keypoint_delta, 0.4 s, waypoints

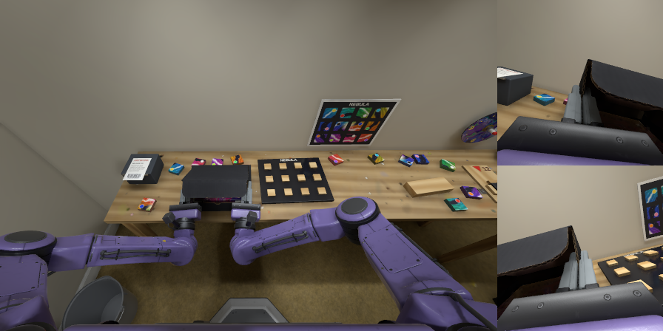R -5 576 390, 5 -21 98, 100 7 -3, 6. L -218 577 388, -8 -21 97, 100 -8 6, 6. Base. Head 0 50. Camera 680, 0 77 64, 100 0 0

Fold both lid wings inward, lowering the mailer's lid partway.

R499499500505503500496502500 L500499499519501501483503499 B500500500
